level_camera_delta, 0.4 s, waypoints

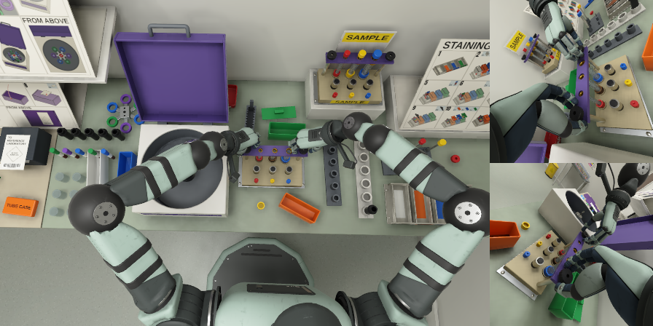R 172 895 267, -1 100 -1, -100 -1 7, 31, tips 13 17 104, 21 60 106, 6 61 105, -8 36 47. L 6 895 270, -1 100 -1, -80 -1 -60, 33, tips 12 -17 104, 21 -61 106, 5 -63 105, -8 -34 50. Base. Camera 1036, 0 97 25, 100 0 0

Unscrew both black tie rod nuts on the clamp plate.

R500500500498602500501t500500500i499501500m500500500r500498507 L500501500499604500498t500500500i499500500m501501500r500500505
